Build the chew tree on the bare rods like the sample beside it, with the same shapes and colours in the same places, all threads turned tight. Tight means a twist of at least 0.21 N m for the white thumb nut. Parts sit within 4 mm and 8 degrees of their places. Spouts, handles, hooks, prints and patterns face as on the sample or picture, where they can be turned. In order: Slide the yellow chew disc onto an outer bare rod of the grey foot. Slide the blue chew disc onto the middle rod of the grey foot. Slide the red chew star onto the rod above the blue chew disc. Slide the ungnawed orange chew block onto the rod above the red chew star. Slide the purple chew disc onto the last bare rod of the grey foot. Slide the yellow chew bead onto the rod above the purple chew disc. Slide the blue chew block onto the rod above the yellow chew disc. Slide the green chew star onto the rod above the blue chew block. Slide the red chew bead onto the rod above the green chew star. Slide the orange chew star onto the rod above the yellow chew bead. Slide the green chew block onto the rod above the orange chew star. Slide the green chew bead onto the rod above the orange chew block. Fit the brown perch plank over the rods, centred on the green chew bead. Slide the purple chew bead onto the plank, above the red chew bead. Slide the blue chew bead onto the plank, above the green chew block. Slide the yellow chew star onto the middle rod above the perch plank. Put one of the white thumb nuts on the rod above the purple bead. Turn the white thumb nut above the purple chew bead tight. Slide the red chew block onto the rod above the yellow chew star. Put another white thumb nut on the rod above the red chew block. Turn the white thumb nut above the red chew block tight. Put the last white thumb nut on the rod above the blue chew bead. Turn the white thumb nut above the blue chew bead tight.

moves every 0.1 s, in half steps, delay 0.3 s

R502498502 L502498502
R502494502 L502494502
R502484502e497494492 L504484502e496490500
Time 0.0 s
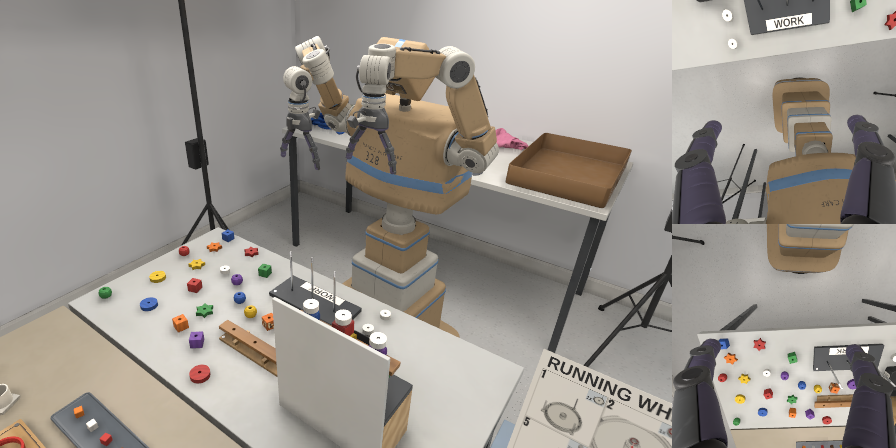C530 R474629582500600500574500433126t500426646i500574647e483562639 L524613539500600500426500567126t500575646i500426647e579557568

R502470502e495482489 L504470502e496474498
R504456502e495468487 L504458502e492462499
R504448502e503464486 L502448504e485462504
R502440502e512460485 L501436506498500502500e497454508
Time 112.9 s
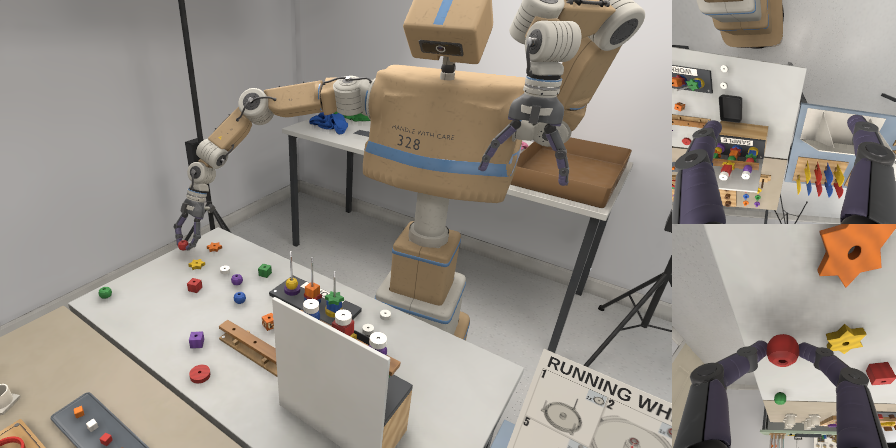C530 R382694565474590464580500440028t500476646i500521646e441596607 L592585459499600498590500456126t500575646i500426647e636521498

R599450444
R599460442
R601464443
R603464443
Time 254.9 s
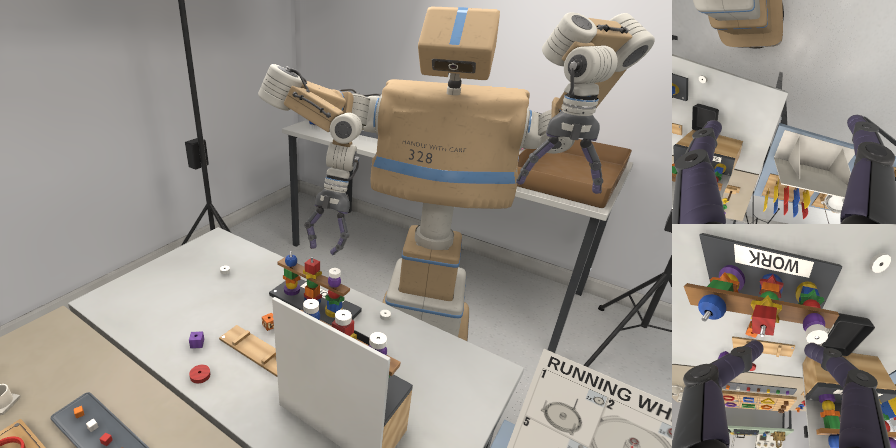C530 R496657503483593466590500456042t500470646i500529646e467567547 L618597472499600497596500472126t500575646i500426647e654534516

R535510494506462499500
R531510493506462499500
R529510495508460499500
R527510495508460499500
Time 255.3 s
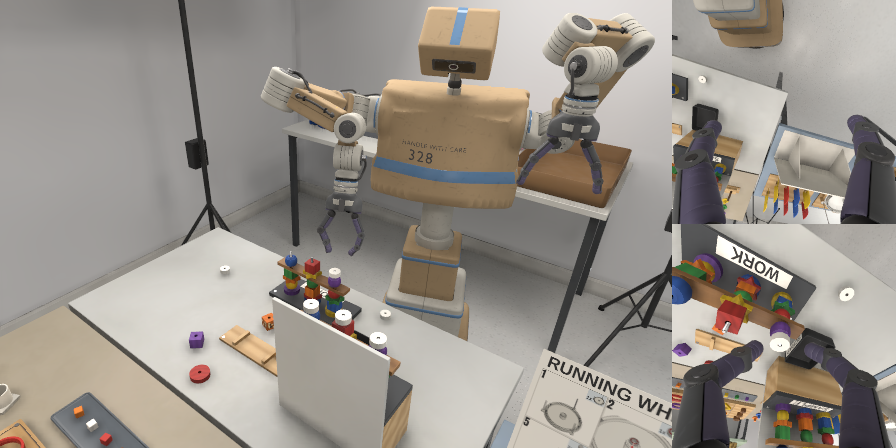C530 R507659501495595469599501485042t500470646i500529646e468569544 L617597472499600497596500472126t500575646i500426647e654534516

R525510495508462501500
R525512495508462501500e514506485
R525512495508460503500
R523512494506460503500
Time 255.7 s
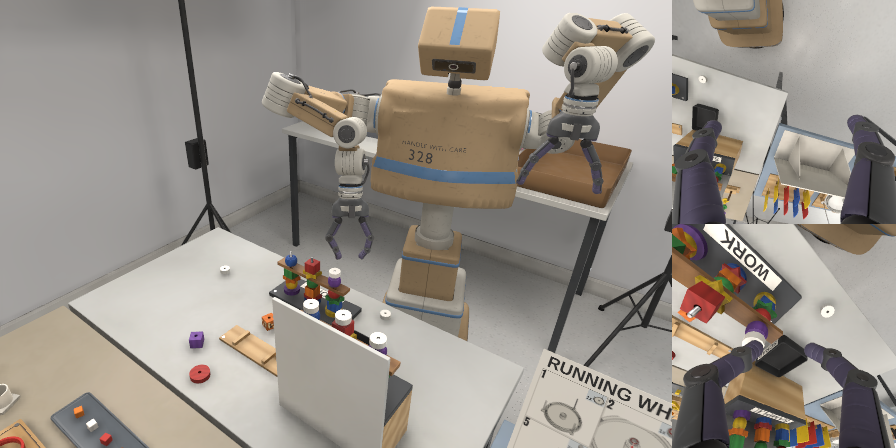C530 R512661499503597474599500513042t500470646i500529646e469571542 L618597472499600497596500472126t500575646i500426647e654534516

R523514496506462503500
R523514496508462503500
R523514494508462505500
R521516494506462505500
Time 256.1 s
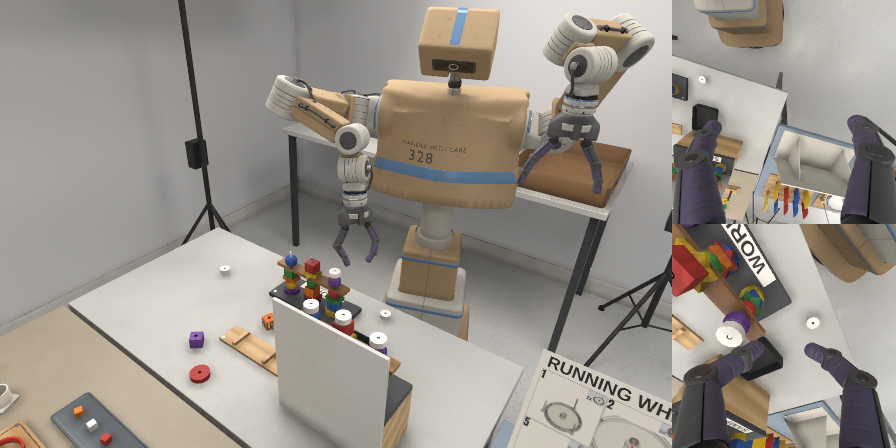C530 R517665498508598481592501540042t500470646i500529646e473572539 L618597472499600497596500472126t500575646i500426647e654534516

R521518494506462505500
R521518496506462505500
R521518494504462504500
R523522494503460506500e543506476
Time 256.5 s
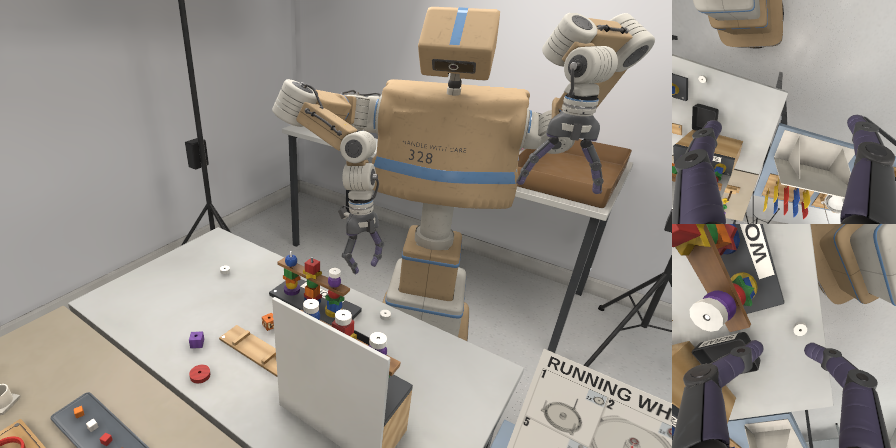C530 R522668496509599488577500564042t500470646i500529646e478574534 L618597472499600497596500472126t500575646i500426647e654534516

R525526493503460506500
R523528492503462506500
R525532493503462506500
R527536493503462508500
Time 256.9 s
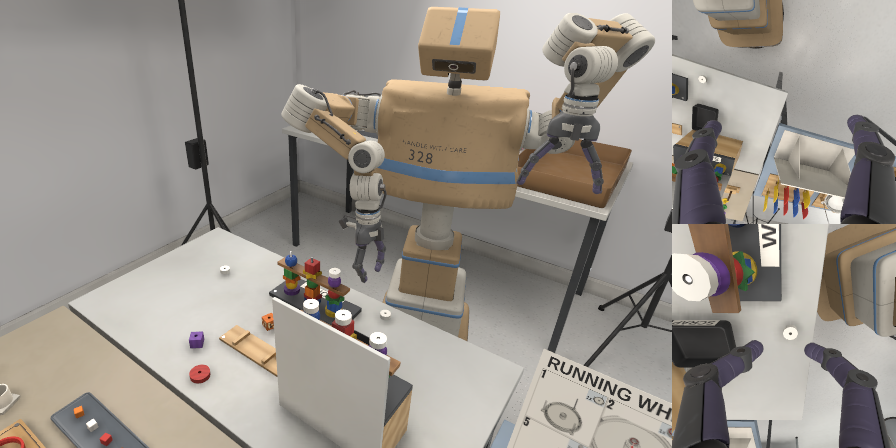C530 R526672495508599494560500580042t500470646i500529646e484576531 L618597472499600497596500472126t500575646i500426647e654534516

R529548491501460508500
R531558489501462508500
R525560493501470506500
R519552496500476504500
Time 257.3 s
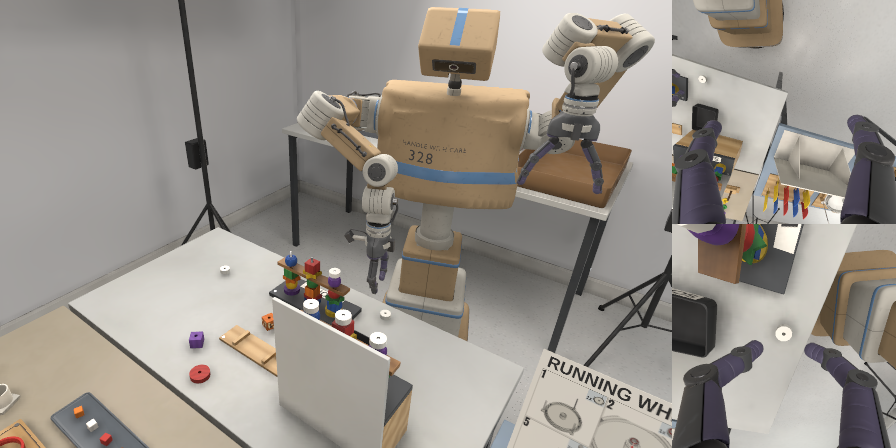C530 R531681493504600499532500595042t500470646i500529646e497581525 L618597472499600497596500472126t500575646i500426647e654534516

R508530499
hold
hold
R498496504
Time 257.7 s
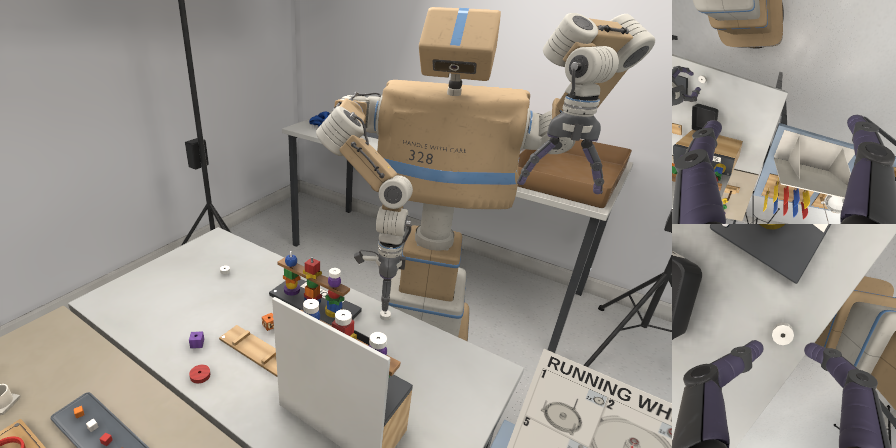C530 R536691491500600501514499599042t500470646i500529646e504587522 L618597472499600497596500472126t500575646i500426647e654534516

R498500504500500500500
R498510502e498520498
R498522502e498534498
R498530502e500538498
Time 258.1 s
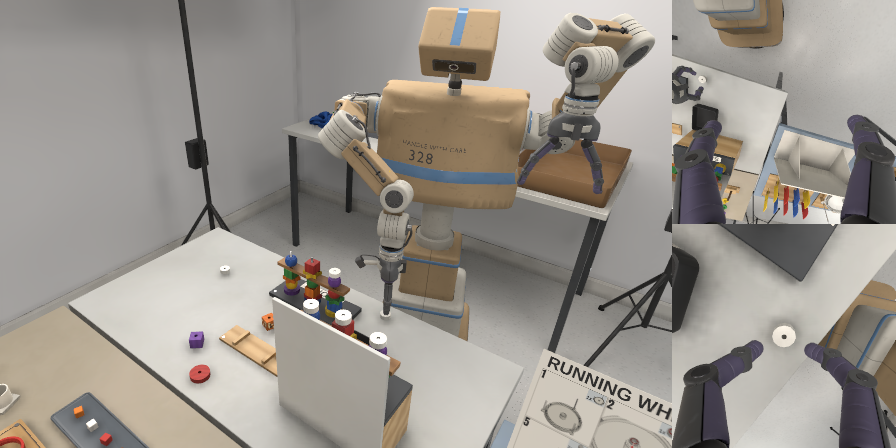C530 R536693491500600500512500599042t500470646i500529646e505589522 L618597472499600497596500472126t500575646i500426647e654534516

R498530504
R500526504
R500520502
R500512502
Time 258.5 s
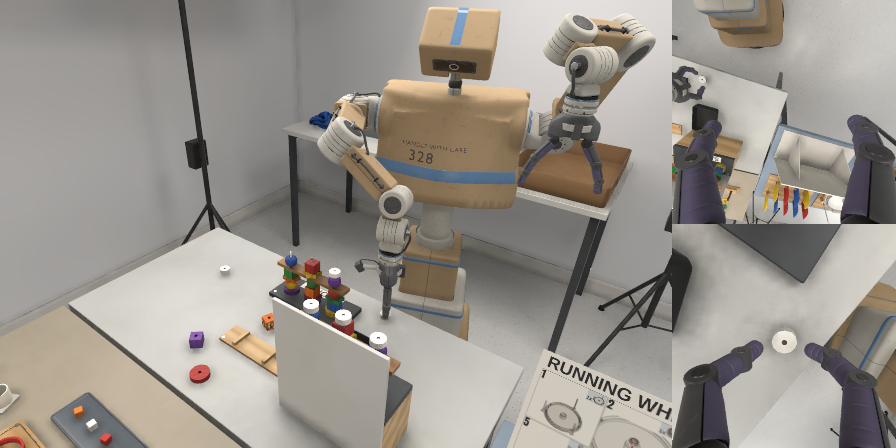C530 R536697491500600500512500599042t500470646i500529646e505593521 L618597472499600498596500472126t500575646i500426647e654534516

hold
hold
hold
hold
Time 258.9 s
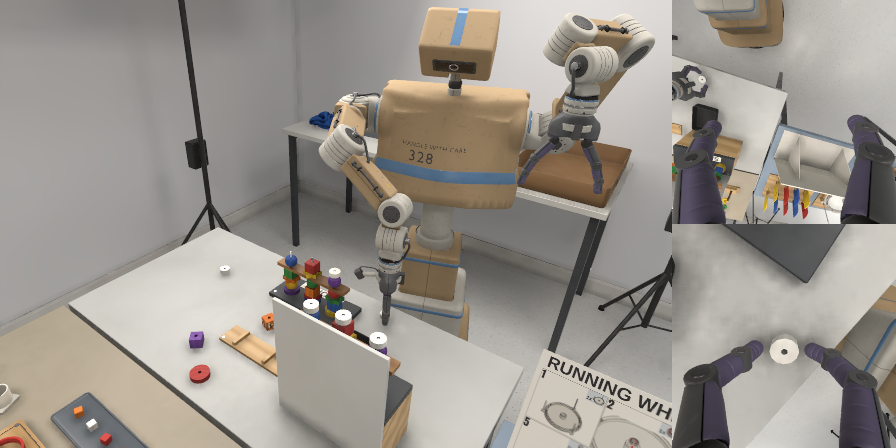C530 R536702491500600500512500599042t500470646i500529646e506597521 L618597472499600497596500472126t500575646i500426647e654534516

hold
R498496504
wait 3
Rt500511500i500489500
Rt500503499i500495499
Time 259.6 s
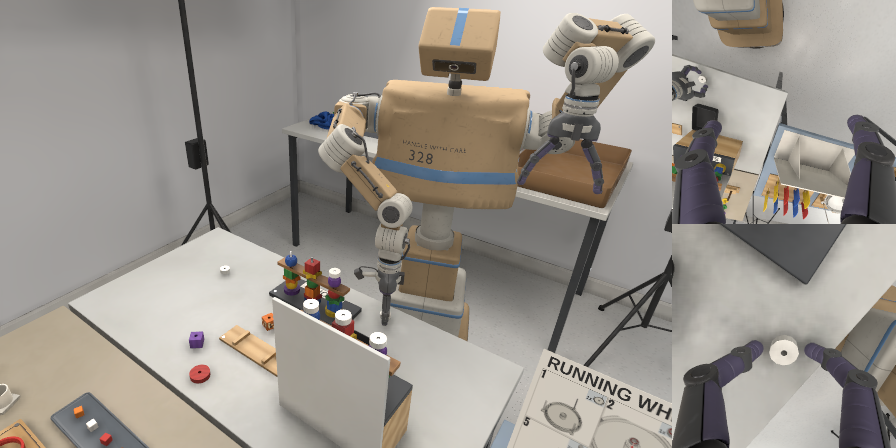C530 R536702491500600500512500599042t500470646i500529646e505597521 L618597472499600498596500472126t500575646i500426647e654534516

Rt500503500i500497500
Rt500504500i500496500
Rt500504501
Rt500504500
Rt500502499i500496499
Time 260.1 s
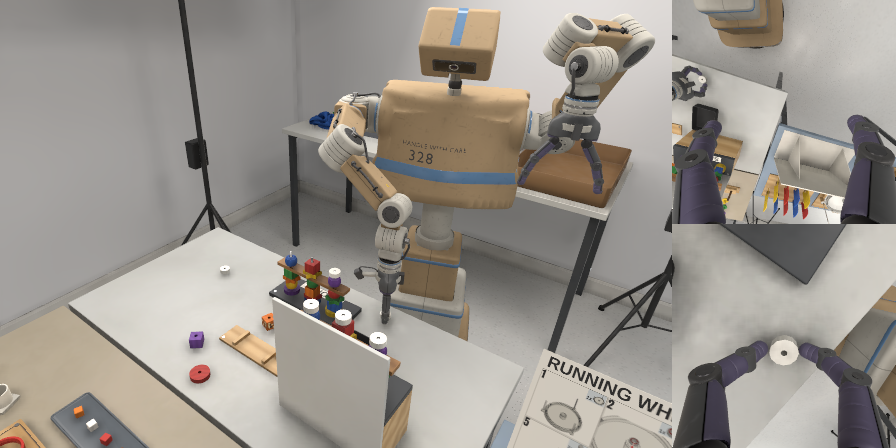C530 R536702491500600500512500599030t500476646i500523646e505597521 L618597472499600498596500472126t500575646i500426647e654534516

Rt500508497i500489496
Rt500512495i500481492
Rt500513495i500481492
R498482504500498500500t500513495i500481493
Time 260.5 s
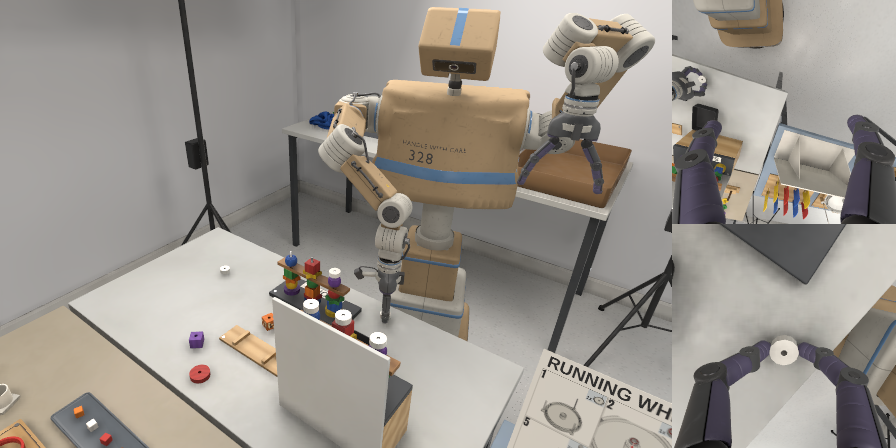C530 R536702491500600500512500599025t500479646i500521646e505597521 L618597472499600498596500472126t500575646i500426647e654534516

R496452504500496500500
R487420505500490500500
R479398508500482500500
R466398512500472500500
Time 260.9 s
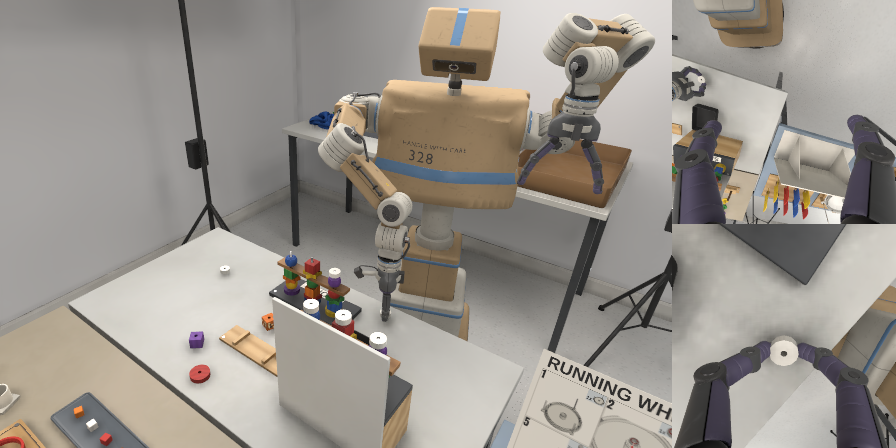C530 R535698491500600500511500599023t500480645i500519645e504594521 L618597472499600498596500472126t500575646i500426647e654534516

R458408514500464500500
R454426515502462500500
R454440513502460500500
R454450513502460500500
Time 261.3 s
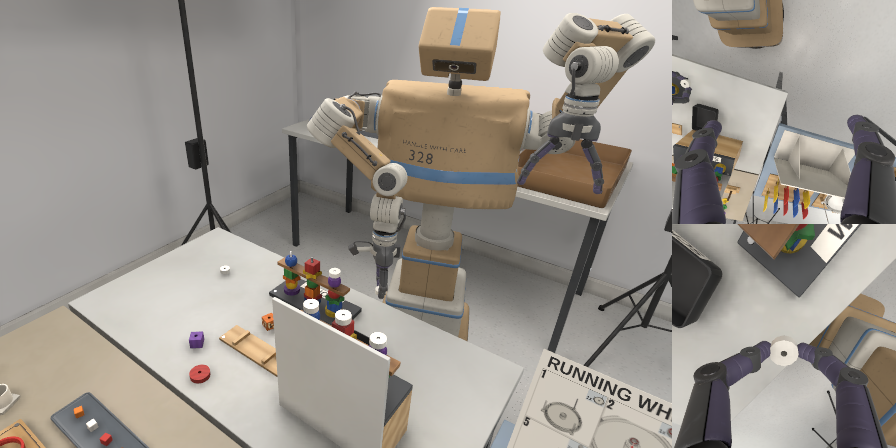C530 R529679493500600499492501600023t500480645i500519646e496578525 L618597472499600498596500472126t500575646i500426647e654534516

R456458515500460500500
R454462515500460500500
R454464515500460500500
R452464515502460500500
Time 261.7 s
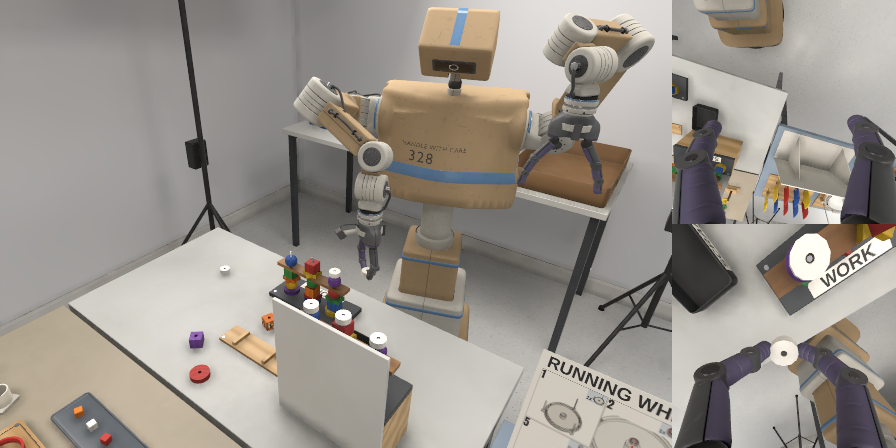C530 R521669495500600500468500595023t500480645i500519646e490571530 L618597472499600498596500472126t500575646i500426647e654534516

R450464515502460502500e467482527
R446462514500462500500e461488530
R438460517500460500500e456488535
R423464522500462500500e447496541
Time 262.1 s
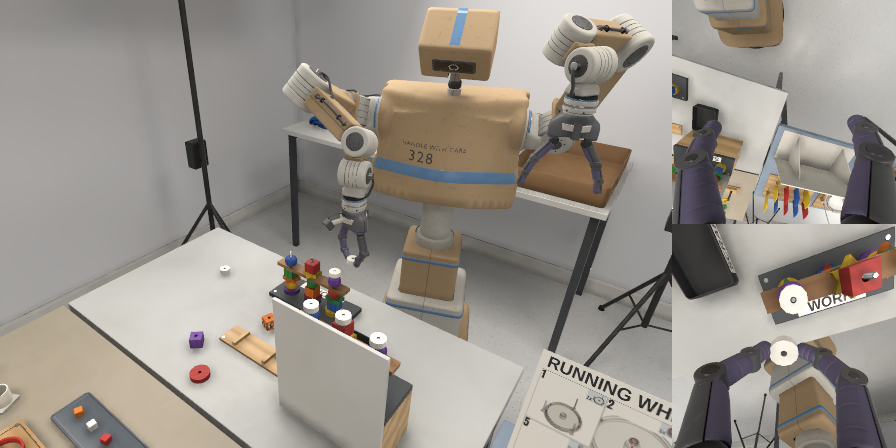C530 R510661498500600500439500580023t500480645i500519646e482564537 L618597472499600498596500472126t500575646i500426647e654534516

R411474525500464502500e443508542
R415496523500472502500e452514535
R438524517502480502500e466524518
R469530511502488500500e482526502
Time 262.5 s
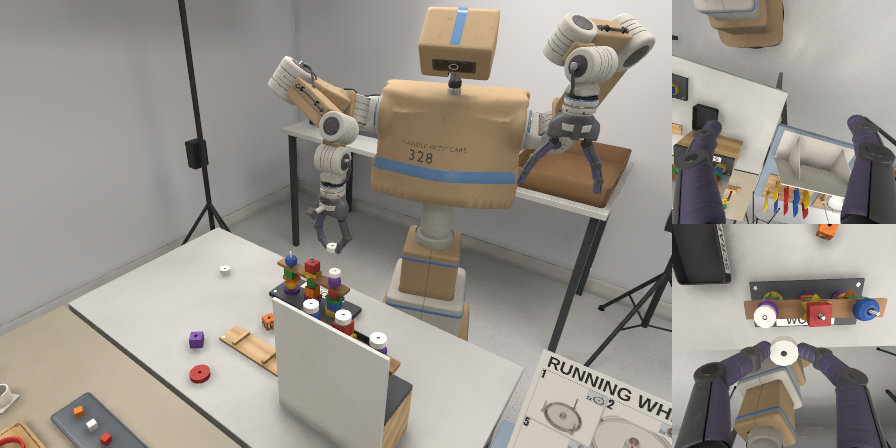C530 R495655502500600499421501561023t500480645i500519646e470562546 L618597472499600498596500472126t500575646i500426647e654534516

R489518505
hold
hold
hold
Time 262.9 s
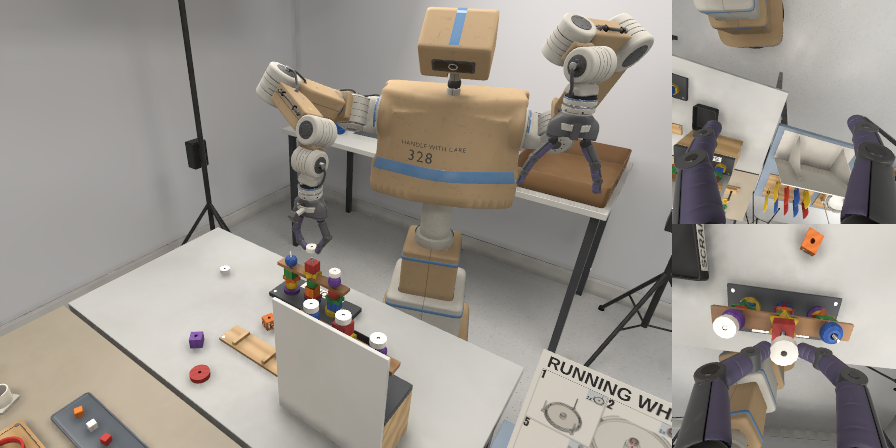C530 R486659504501600500415500552023t500480645i500519646e465567549 L617597472499600498596500472126t500575646i500426647e654534516

hold
hold
R504496500
hold
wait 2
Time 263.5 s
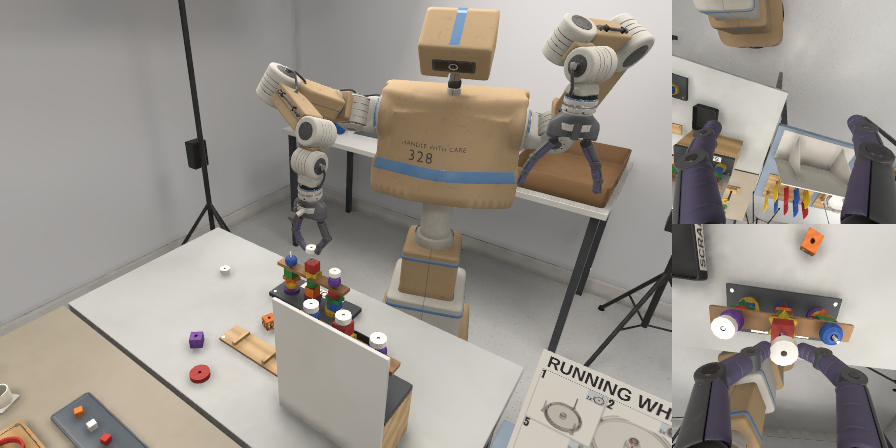C530 R486659504500600500415500552023t500480645i500519646e465566549 L617597472499600497596500472126t500575646i500426647e654534516

R502512500
R502526500
R502528500
R502522502
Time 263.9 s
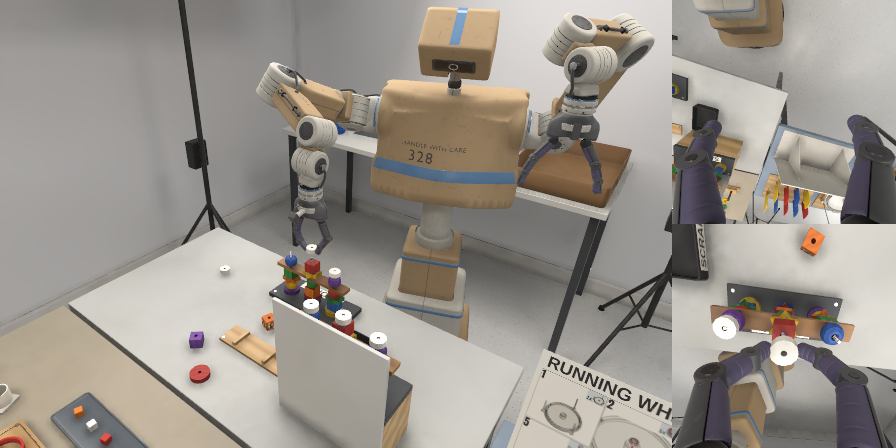C530 R486659504500600500415500552023t500480645i500519646e465566549 L617597472499600497596500472126t500575646i500426647e654534516

R502512502498500502500e497518494
hold
hold
hold
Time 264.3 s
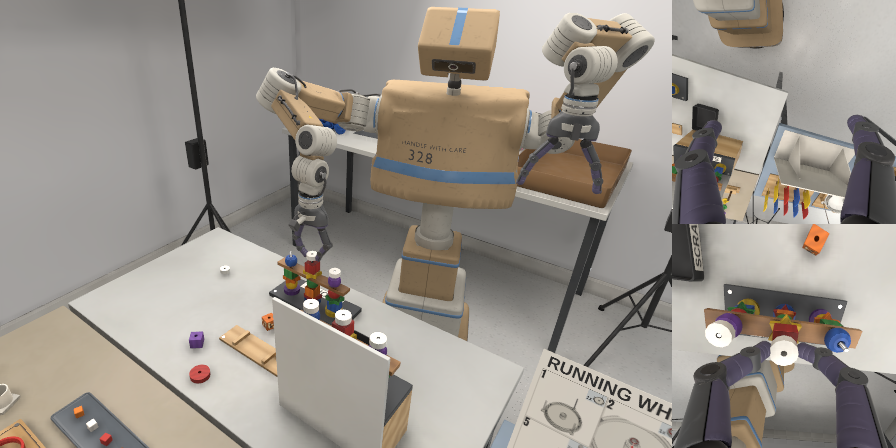C530 R486665503500600500415500552023t500480645i500519646e465571547 L617597472499600498596500472126t500575646i500426647e654534516

hold
hold
R502496502500546500500t500520492i500471487
R500496504500590500500t500525489i500465482
R500496504500612500500t500525488i500464481
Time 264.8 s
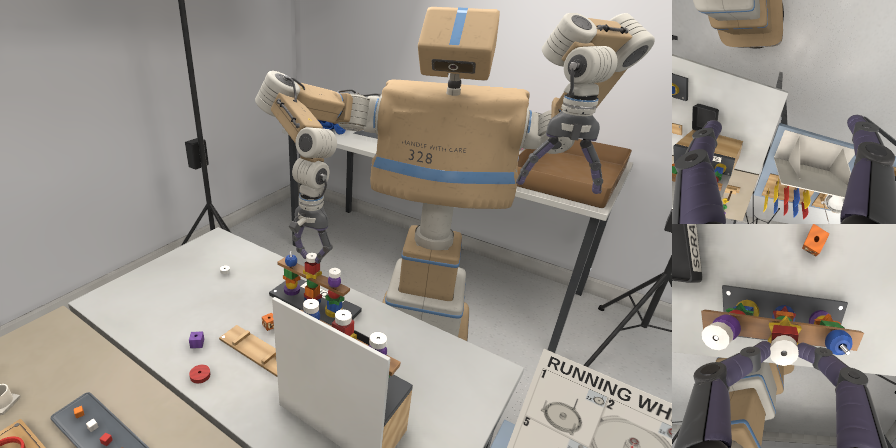C530 R486665503499600500415500552023t500480645i500519646e464571547 L617597472499600497596500472126t500575646i500426647e654534516

R500496504500612500500t500524489i500466483
R502496502498612500500t500523489i500467483e496514498
R502496502498614500500t500523490i500468484
R500496504500616500500
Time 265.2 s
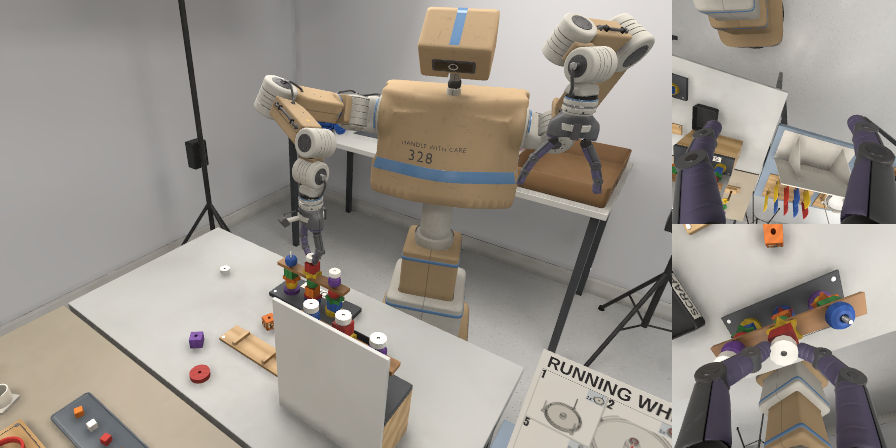C530 R486665503500600500459500591021t500481645i500519645e463573547 L617597472499600498596500472126t500575646i500426647e654534516

R500496502500616500500t500522490i500469485e504498496
R502496502500616500500
R502496504500612500500t500521491i500470486e502498498
R500496504500614500500e502496498
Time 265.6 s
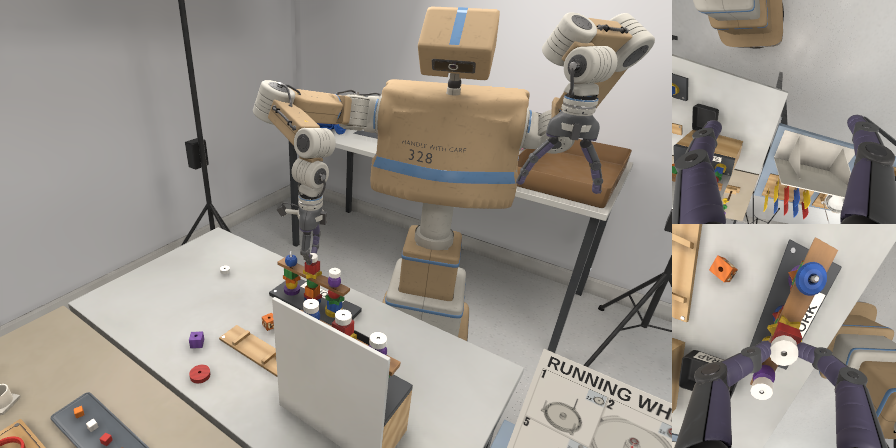C530 R486665504500600500538500593021t500481645i500519646e462576548 L617597472499600497596500472126t500575646i500426647e654534516

R500496504500614500500t500520491
R502496502500616500500e500504498
R502498502498614500500t500519492i500471487e502500498
R500498502500614500500e504496496
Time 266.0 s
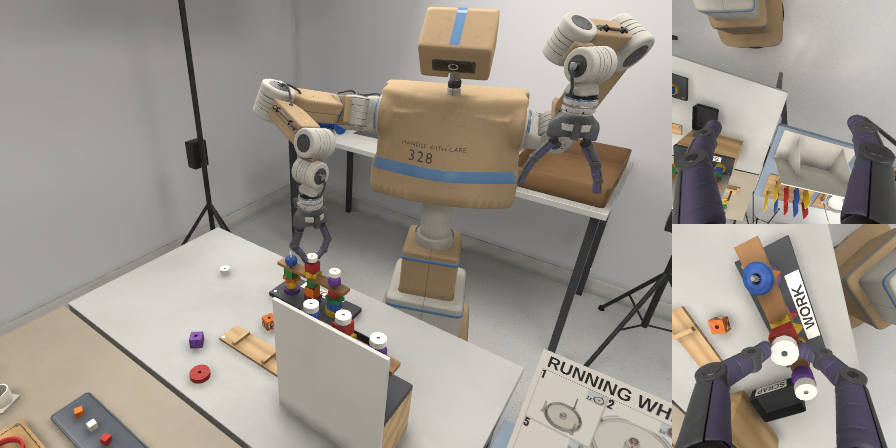C530 R486665504500600500596500528022t500481645i500519646e462576548 L618597472499600498596500472126t500575646i500426647e654534516

R500496502500614500500i500472487
R500498502500614500500t500518492e502498498
R500498502500616500500t500518493
R500496502500614500500i500473488e502502496
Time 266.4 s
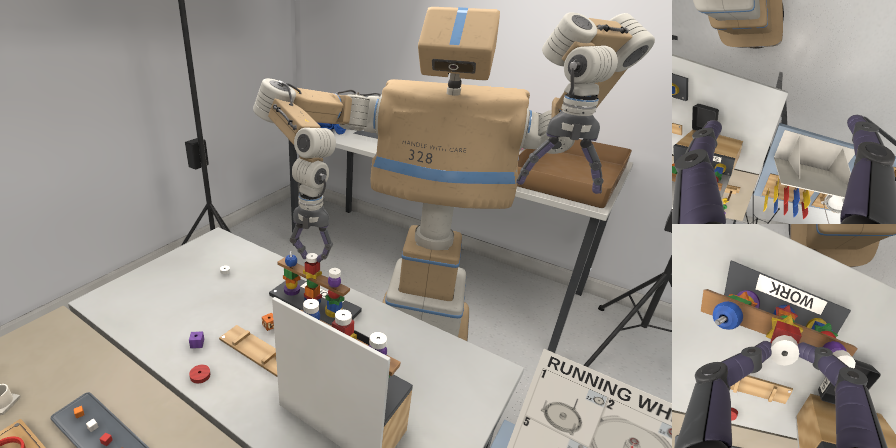C530 R486665504500600500587500451022t500481645i500520646e462576548 L618597472499600497596500472126t500575646i500426647e654534516

R500498502500614500500e502502496
R500498502500614500500e504496496
R500498502500610500500
R500498502500594500500t500517493i500474489
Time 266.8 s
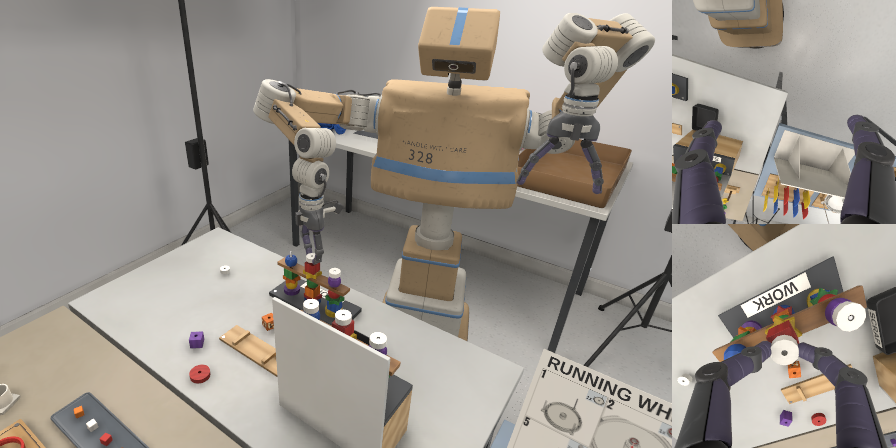C530 R487665504500600500524500403022t500481645i500519646e462576548 L618597472499600497596500472126t500575646i500426647e654534516

R500498504500578500500t500516493i500475489
R500498502500568500500e496522496
R500498504500552500500e492540495
R500498504500528500500
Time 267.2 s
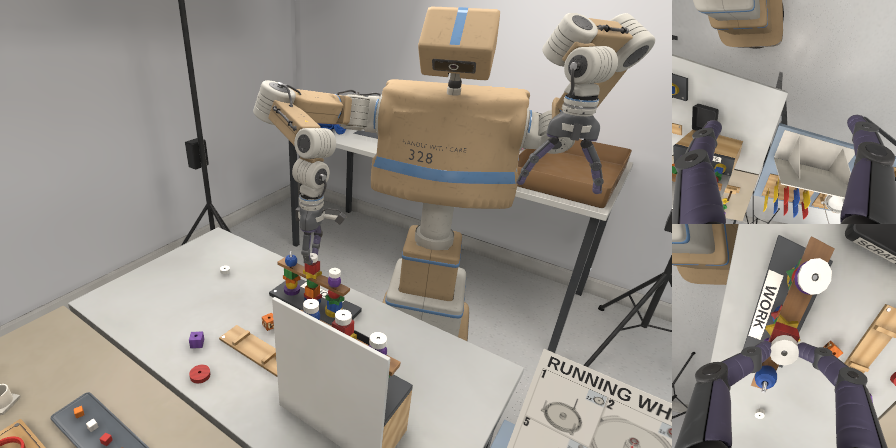C530 R487665503500600500458500409022t500481645i500519646e462577547 L618597472499600498596500472126t500575646i500426647e654534516

hold
hold
R500498504500490502500t500513495i500480492
R500498504500476502500t500504499i500493498e506488497
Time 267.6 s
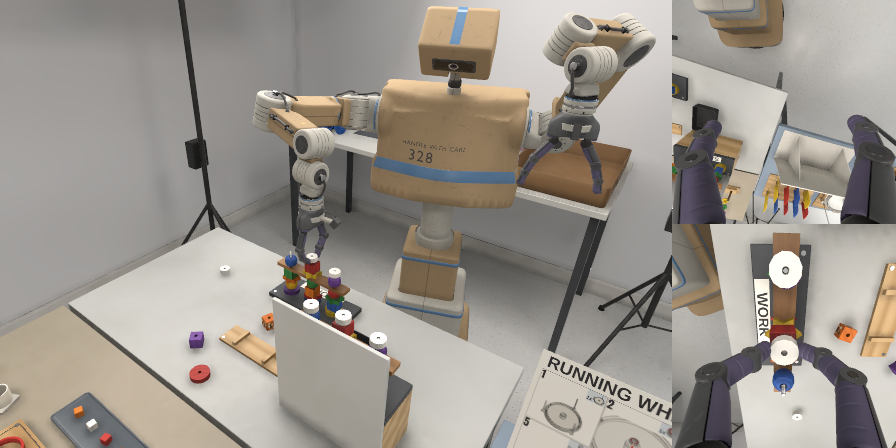C530 R487665503500600500438500422022t500481645i500519646e460582547 L617597472499600498596500472126t500575646i500426647e655533515

R500496504500442500500t500499500i500501500e512468497
R500496504500408500500t500497500i500503500e514464498
R500496504500386500500t500497500i500503500
R500498502500382500500
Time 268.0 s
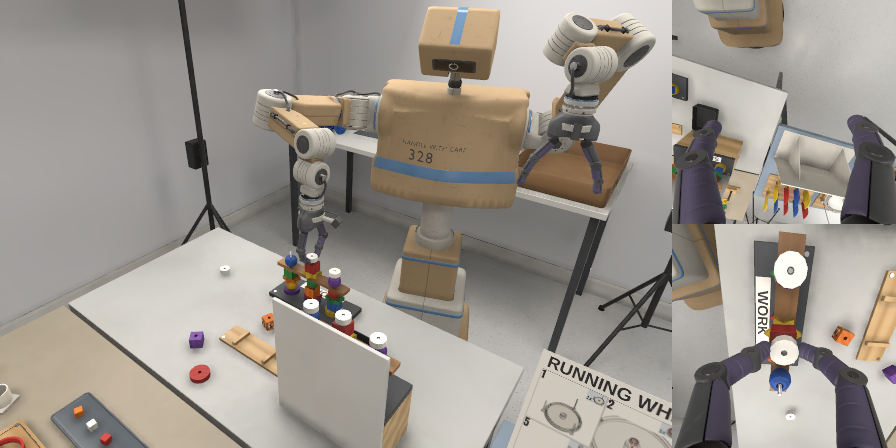C530 R487665503500600499446499416023t500480646i500520646e461581547 L618597472499600498596500472126t500575646i500426647e655534516

R502498502500384500500e511484495
R502496502500384500500t500499500
R502494502500386502500t500499500i500501500
R502496502500386502500t500499500
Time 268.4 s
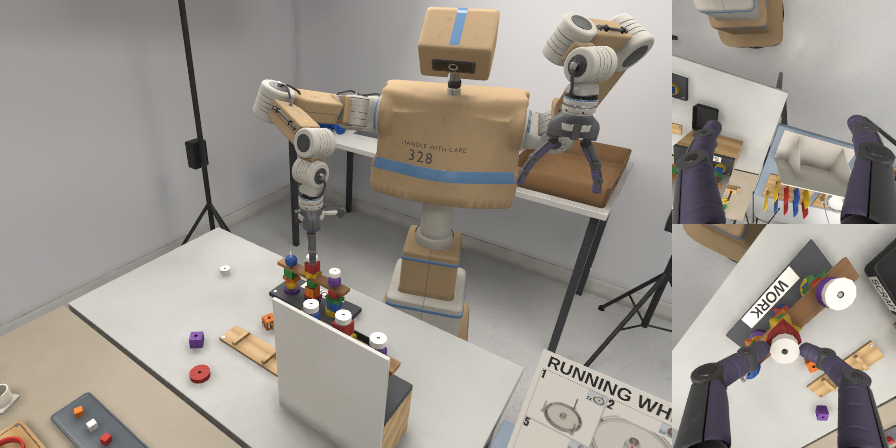C530 R486665504500600500521500402030t500477646i500523646e462576548 L617597472499600497596500472126t500575646i500426647e654534516

R502496502500386500500
R502498502502384500500t500499500
R502498502500384500500
R502496502500384500500
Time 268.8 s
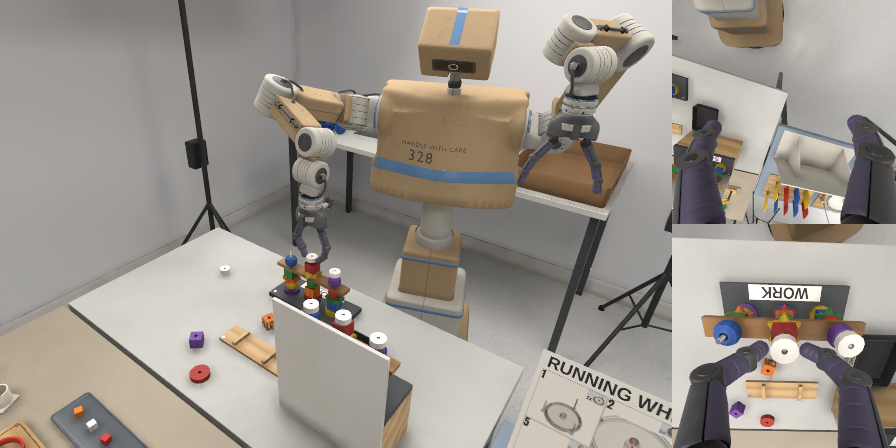C530 R486665504500600500590500456032t500476646i500524646e463572548 L617597472499600497596500472126t500575646i500426647e654534516

R502496502500384500500e502502496
R502496502500386502500
R502498502500384502500
R502496502500386500500e502502496
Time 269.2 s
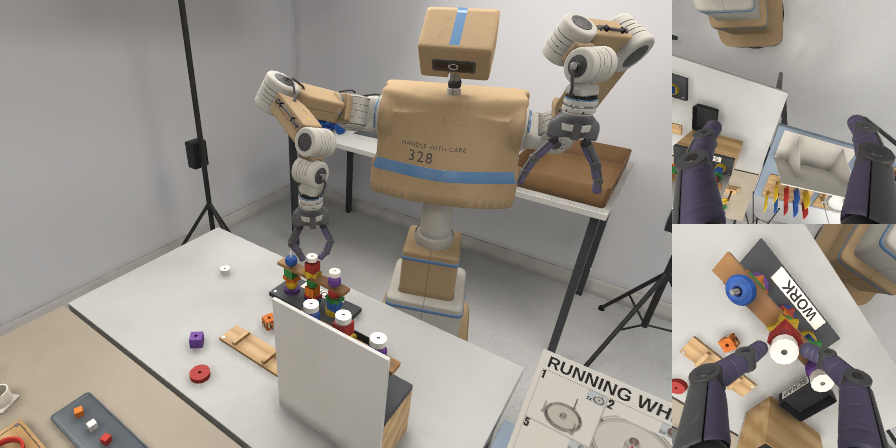C530 R486665504500600500597500525033t500475646i500524646e464571548 L617597472499600498596500472126t500575646i500426647e654534516

R502496502500386500500
R500496502500384500500
R502496502500386500500e502502496
R502498502500386500500
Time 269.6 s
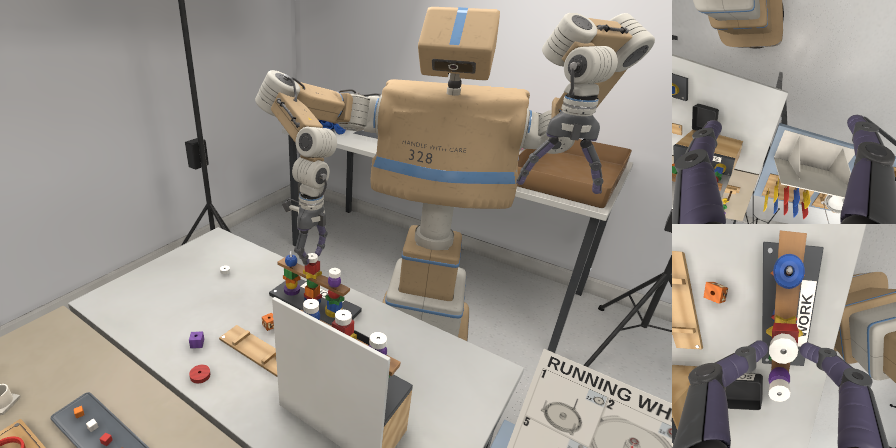C530 R486665504500600500538500592033t500475646i500524646e464571547 L617597472499600497596500472126t500575646i500426647e654534516

R502498502500384500500
R502496502500384500500e500506496
R502496502500384500500
R500498502498384500500
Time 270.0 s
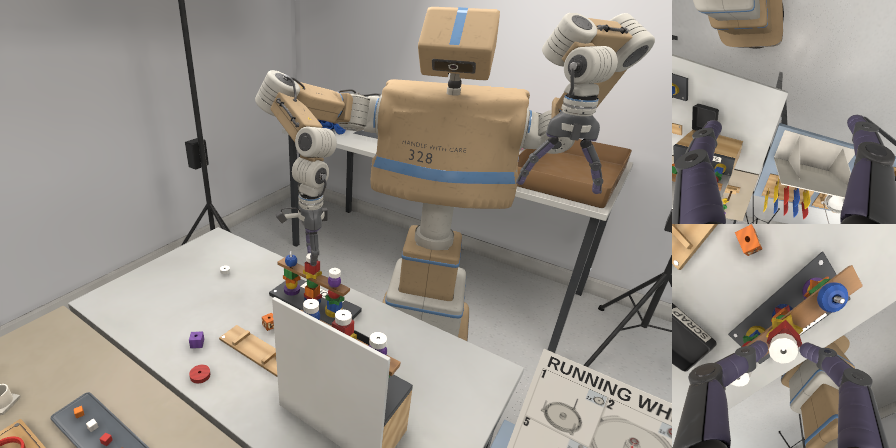C530 R486665504500600500460500592033t500475646i500524646e465570547 L617597472499600498596500472126t500575646i500426647e654534516

R502496502498386500500e500504498
R502496502500384500500
R502496502500384502500
R502496502500386502500
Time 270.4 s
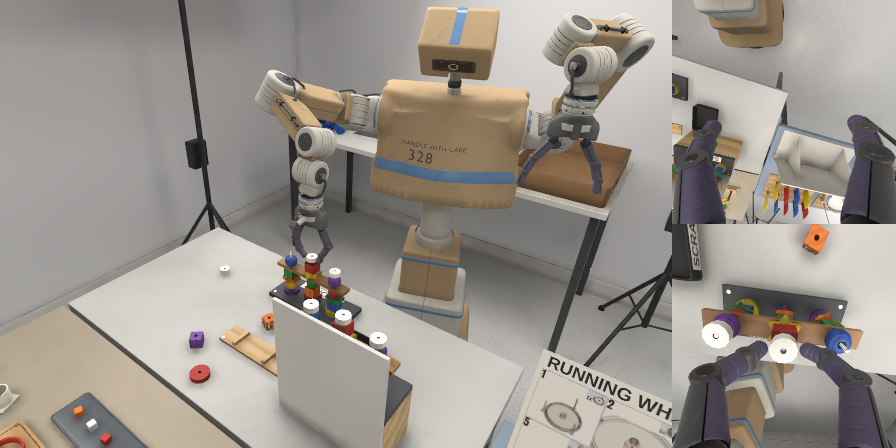C530 R486665504500600500406500534033t500475646i500524646e464571548 L617597472499600497596500472126t500575646i500426647e654534516

R502496502500386500500
R502496502500390500500e521470496
R500498502500430500500
R500496502500470500500
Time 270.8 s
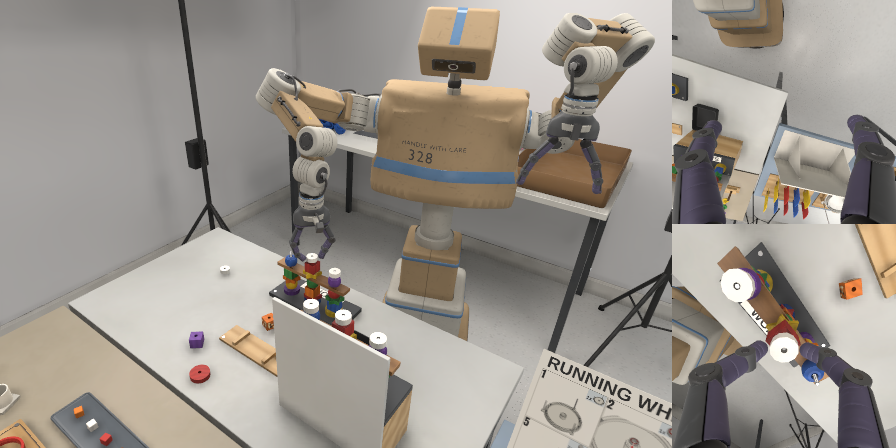C530 R487665504500600500411500455033t500475646i500524646e465569547 L617597472499600498596500472126t500575646i500426647e654534516

hold
hold
hold
hold
